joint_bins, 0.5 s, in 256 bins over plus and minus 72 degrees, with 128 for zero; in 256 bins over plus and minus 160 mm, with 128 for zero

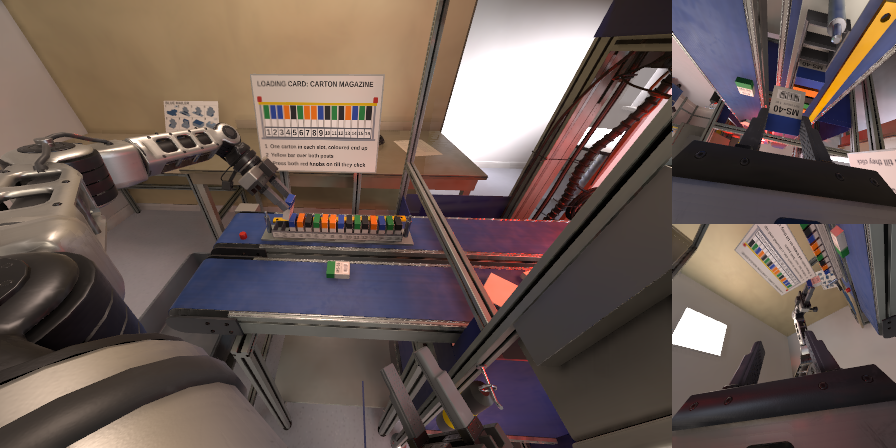R joints 17 45 -83 132 -103 -28 56, 252 43 1055, 47 84 26, -24 40 -88, 57. L joints 85 80 -92 68 132 -75 -79, 455 470 1042, 29 -58 -76, 87 49 -4, 43. Torso joints 487. Base. Head 36 38. Camera 110 51 1372, 64 46 -61, 59 -81 0

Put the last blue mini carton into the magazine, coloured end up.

128 128 128 128 128 128 128 132 120 123 116 103 166 126 97 89 128 128 128 128 128 128
